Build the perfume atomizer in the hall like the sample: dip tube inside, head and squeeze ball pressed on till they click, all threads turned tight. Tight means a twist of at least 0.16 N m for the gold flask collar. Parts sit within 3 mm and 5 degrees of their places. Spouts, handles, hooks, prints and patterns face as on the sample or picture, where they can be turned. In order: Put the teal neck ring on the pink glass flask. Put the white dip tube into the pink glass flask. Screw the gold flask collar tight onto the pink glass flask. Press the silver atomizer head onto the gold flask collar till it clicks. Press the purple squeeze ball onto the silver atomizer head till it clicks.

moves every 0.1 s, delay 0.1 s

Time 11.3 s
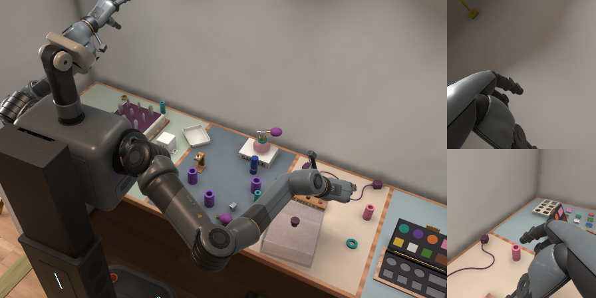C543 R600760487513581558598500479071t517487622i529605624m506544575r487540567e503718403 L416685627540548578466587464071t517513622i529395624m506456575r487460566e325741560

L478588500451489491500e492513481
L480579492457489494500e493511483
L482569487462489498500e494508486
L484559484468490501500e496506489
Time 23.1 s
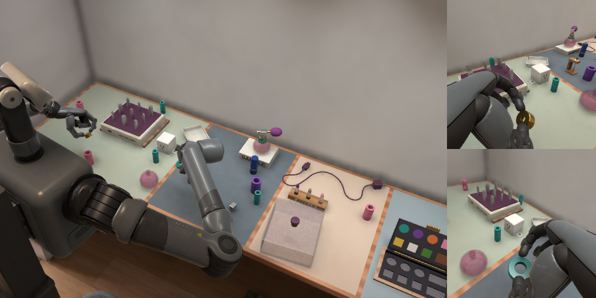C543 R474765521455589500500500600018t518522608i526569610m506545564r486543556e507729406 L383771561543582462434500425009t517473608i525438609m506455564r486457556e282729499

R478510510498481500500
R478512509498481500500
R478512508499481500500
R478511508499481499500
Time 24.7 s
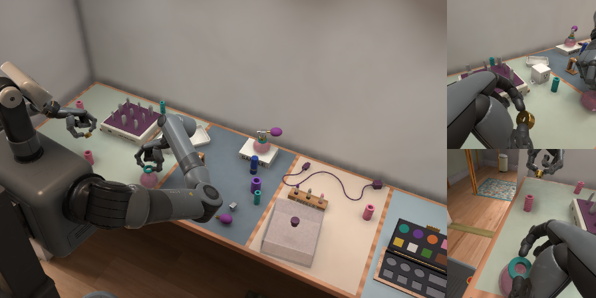C543 R442785532482589458417509555018t518522608i526569610m506545564r486543556e495738454 L383771561543582462434500425009t517473608i525438609m506455564r486457556e282729499

hold
hold
hold
R499501500
R497502501500500501500
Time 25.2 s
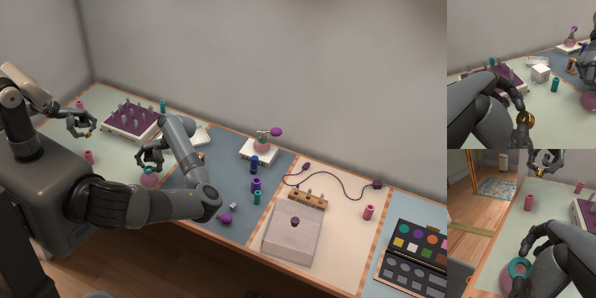C543 R442785532482589458417509555018t518522608i526569610m506545564r486543556e495738454 L383771561543582462434500425009t517473608i525438609m506455564r486457556e282729499

R497503501
R499504501
R500505500
R500505500
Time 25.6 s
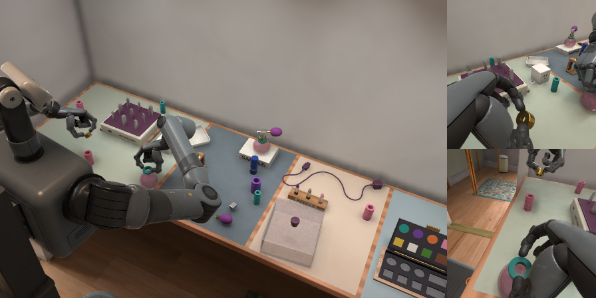C543 R441786532481589458417509555018t518522608i526569610m506545564r486543556e494738455 L383771561543582462434500425009t517473608i525438609m506455564r486457556e282729499

R500500500t501511496
Lt504489495
R501498500
hold
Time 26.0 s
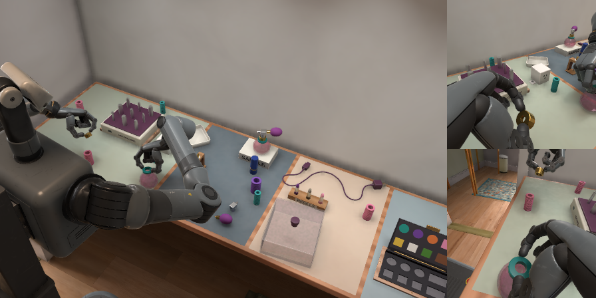C543 R441787532482589458417509555018t518523608i526569610m506545564r486543556e494739455 L383771561543582462434500425010t518473608i525438609m506455564r486457556e282729499

hold
hold
R500500500501500500500
R499499499504500500500
R499498498507500500500
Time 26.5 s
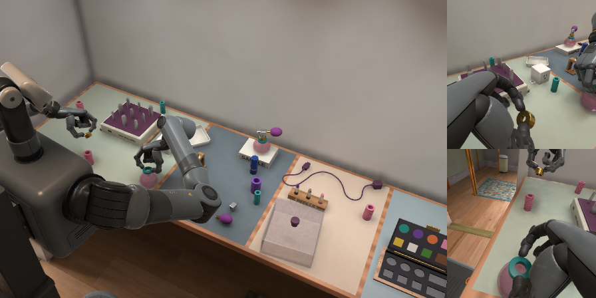C543 R441786532481589459417508555018t518523608i526569610m506545564r486543556e494739454 L383771561543582462434500425010t518473608i525438609m506455564r486457556e282729499

R500498498508500500500
R499499498507500500500
R500502499
R500505500
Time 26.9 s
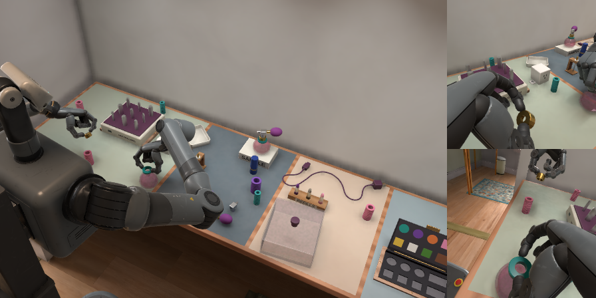C543 R441786532482593468417503556018t518523608i526569610m506545564r486543556e496740450 L383771561543582462434500425010t518473608i525438609m506455564r486457556e282729499

R500505501
R499505500
R500505499
R500506499
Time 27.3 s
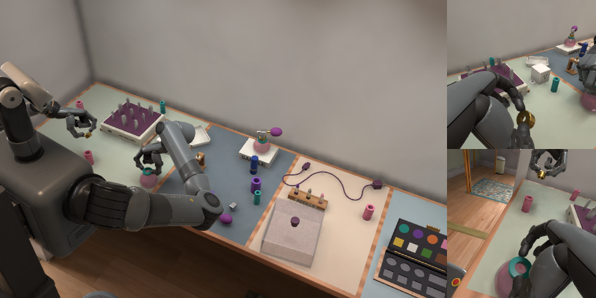C543 R441788532482593469417502556018t518523608i526569610m506545564r486543556e495741450 L383771561543582462434500425010t518473608i525438609m506455564r486457556e282729499

R500505500
R500505500
R500506500
R500505500
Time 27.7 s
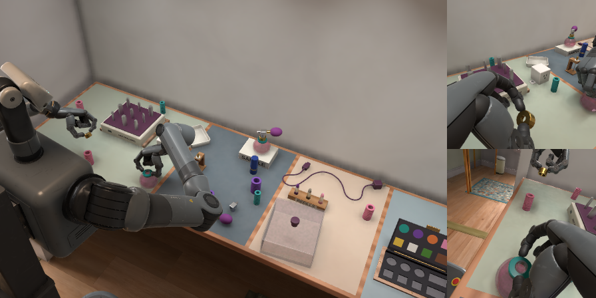C543 R441790532481593469417502556018t518523608i526569610m506545564r486543556e495741449 L383771561543582462434500425010t518473608i525438609m506455564r486457556e282729499

R500503500
R500500500 Lt501489495
hold
hold
